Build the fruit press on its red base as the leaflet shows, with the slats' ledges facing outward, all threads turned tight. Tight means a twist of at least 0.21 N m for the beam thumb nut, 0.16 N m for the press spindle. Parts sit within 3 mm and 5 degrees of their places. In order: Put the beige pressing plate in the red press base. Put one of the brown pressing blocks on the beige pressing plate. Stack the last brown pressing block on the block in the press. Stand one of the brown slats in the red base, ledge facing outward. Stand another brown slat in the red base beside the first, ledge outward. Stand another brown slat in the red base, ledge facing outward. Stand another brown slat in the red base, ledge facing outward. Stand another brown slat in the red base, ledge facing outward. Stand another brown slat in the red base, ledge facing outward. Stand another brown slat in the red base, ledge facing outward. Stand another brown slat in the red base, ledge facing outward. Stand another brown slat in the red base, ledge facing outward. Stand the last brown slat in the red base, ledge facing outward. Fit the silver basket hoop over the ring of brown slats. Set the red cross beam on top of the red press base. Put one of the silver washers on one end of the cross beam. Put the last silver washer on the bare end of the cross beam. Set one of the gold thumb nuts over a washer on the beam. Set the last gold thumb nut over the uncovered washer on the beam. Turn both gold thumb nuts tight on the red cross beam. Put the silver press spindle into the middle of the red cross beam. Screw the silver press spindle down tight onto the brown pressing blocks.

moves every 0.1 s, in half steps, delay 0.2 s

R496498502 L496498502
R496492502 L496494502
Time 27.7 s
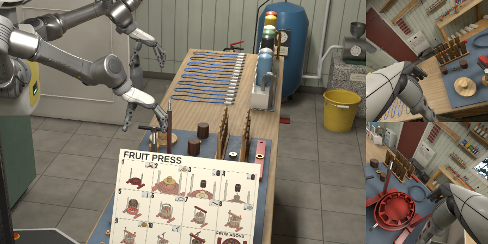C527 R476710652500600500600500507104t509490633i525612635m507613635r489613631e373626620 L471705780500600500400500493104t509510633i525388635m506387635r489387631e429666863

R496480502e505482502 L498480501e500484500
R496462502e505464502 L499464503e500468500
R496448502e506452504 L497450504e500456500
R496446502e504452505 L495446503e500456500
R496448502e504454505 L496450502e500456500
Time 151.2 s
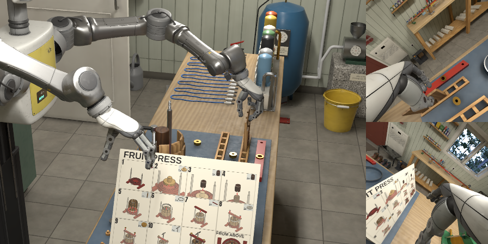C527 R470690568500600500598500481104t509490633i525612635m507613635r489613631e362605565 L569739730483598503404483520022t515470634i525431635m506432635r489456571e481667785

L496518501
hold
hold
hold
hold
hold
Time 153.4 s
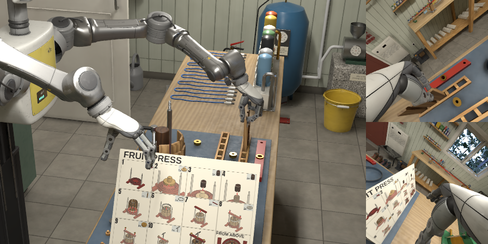C527 R470690568500600500598500481104t509490633i525612635m507613635r489613631e362605565 L568737729484599505405483525003t516463636i522443631m503444629r489456571e481666787

L404442496500580502500e470462555
L401454495500586502500e472472546
L405460494500586502500
L409466493501586504500
L411470491501586504500
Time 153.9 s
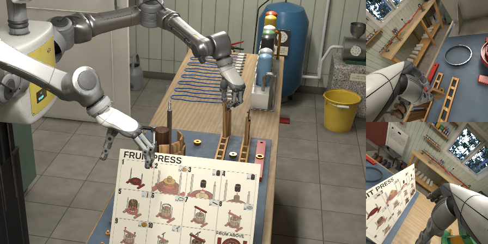C527 R470690568500600500598500481104t509490633i525612635m507613635r489613631e362605565 L545723728492599515442483580003t516463636i522443631m503444629r489456571e473656802

L413472491499586504500
L415474490501586504500e502496498
L417476490500586502500e505496493
L416478488500586502500e508498488
L418482485501586504500e511502484
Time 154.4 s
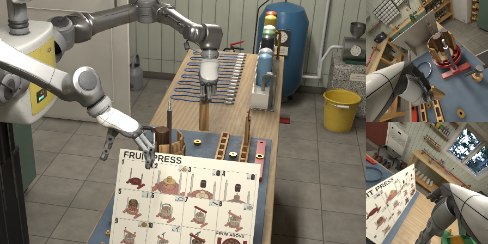C527 R470690568500600500598500481104t509490633i525612635m507613635r489613631e362605565 L524716726504598518515482597003t516463636i522443631m503444629r489456571e470654805

L419482483501586504500e516500477
L419482479500586502500
L420484475502586502500
L421486469502586502500
L421490462502586502500e529500450
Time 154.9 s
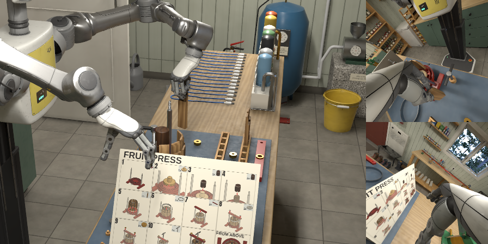C527 R470690568500600500598500481104t509490633i525612635m507613635r489613631e362605565 L504712721516598511579481559003t516463636i522443631m503444629r489456571e473654801

L426496455500586502500e533502439
L430500446500586502500e538508423
L436506435500586500500e540512411
L445512425500584500500
L454520421500580500500e535516387
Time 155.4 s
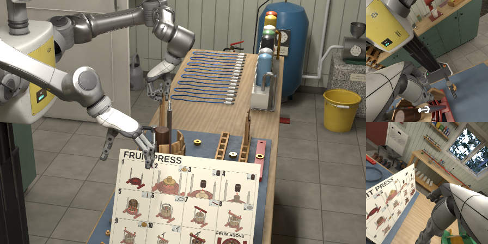C527 R470690568500600500598500481104t509490633i525612635m507613635r489613631e362605565 L486711707519598497597480486003t516463636i522443631m503444628r489456571e481655785

L464526421500572500500e526496391
L475532434500558500500e518500403
L484532448500544500500e510500427
L490532471498528500500e505500452
L496526489498516498500e501494475
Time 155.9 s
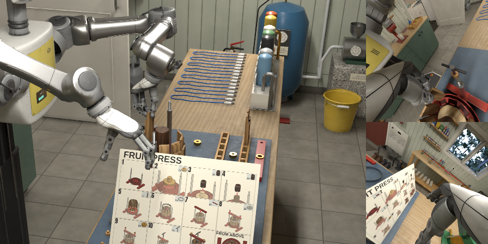C527 R470690567500600500598500481104t509490633i525612635m507613635r489613631e362605565 L477719688514598487572481433003t516463636i522443631m503444628r489456571e487656760

L498514500e500498492
L496504503e501502494
L496498503500500500500e500500500
hold
L498498502
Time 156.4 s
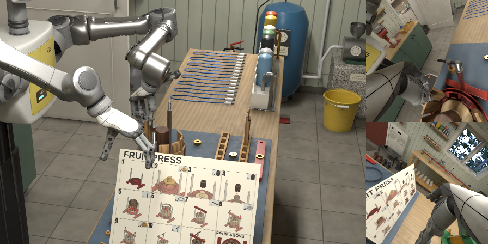C527 R470690568500600500598500481104t509490633i525612635m507613635r489613631e362605565 L477723686513598486567480428003t516463636i522443631m503444628r489456571e487655757

hold
L501500504500506498500
L500502502500510498500
L500502502502512498500
L500502500502512498500
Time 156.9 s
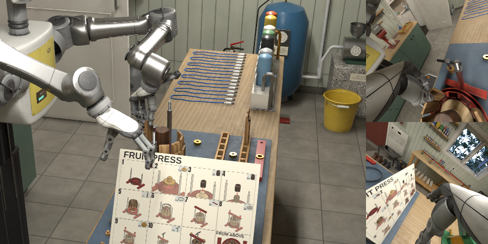C527 R470690568500600500598500481104t509490633i525612635m507613635r489613631e362605565 L477723686513598485564480426003t516463636i522443631m503444628r489456571e487655756

L500502500500508498500
L498506502
L499508504
L499510504
L496510503
